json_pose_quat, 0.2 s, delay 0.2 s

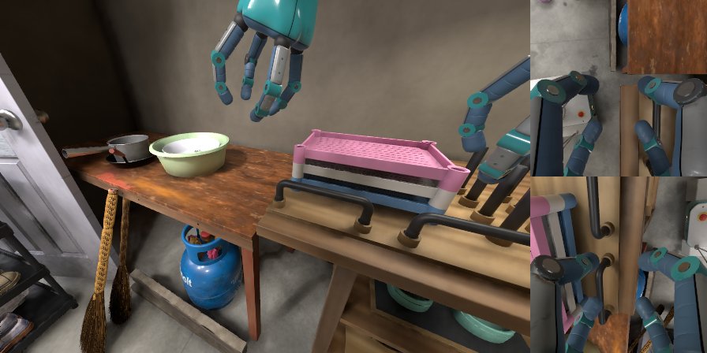R 372 -149 204, 31 -1 -95, -57 79 -20, 50, tips 0 -32 124, 32 0 123, 0 32 123, -32 0 123. L 413 122 242, 10 40 -91, 79 53 32, 50, tips 0 31 123, 32 0 123, 0 -32 123, -32 0 123. Base. Head 17 28. Camera 166 27 265, 84 26 -47, 29 -96 0
{"right": {"position": [0.372, -0.149, 0.204], "rotation": [0.145, -0.316, 0.936, -0.056], "gripper": 0.050, "thumb": [0.000, -0.032, 0.124], "index": [0.032, 0.000, 0.123], "middle": [0.000, 0.032, 0.123], "ring": [-0.032, 0.000, 0.123]}, "left": {"position": [0.413, 0.122, 0.242], "rotation": [0.046, -0.440, -0.873, -0.205], "gripper": 0.050, "thumb": [0.000, 0.031, 0.123], "index": [0.032, 0.000, 0.123], "middle": [0.000, -0.032, 0.123], "ring": [-0.032, 0.000, 0.123]}, "base": [0.000, 0.000, 0.000], "head": [0.298, 0.486]}

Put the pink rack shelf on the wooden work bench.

{"right": {"position": [0.371, -0.148, 0.205], "rotation": [0.146, -0.316, 0.936, -0.057], "middle": [0.000, 0.032, 0.124], "ring": [-0.031, 0.000, 0.123]}, "left": {"position": [0.412, 0.122, 0.243], "rotation": [0.045, -0.440, -0.873, -0.205], "gripper": 0.049, "index": [0.031, 0.000, 0.123], "middle": [0.000, -0.031, 0.123], "ring": [-0.031, 0.000, 0.123]}, "base": [0.010, 0.001, -0.016]}
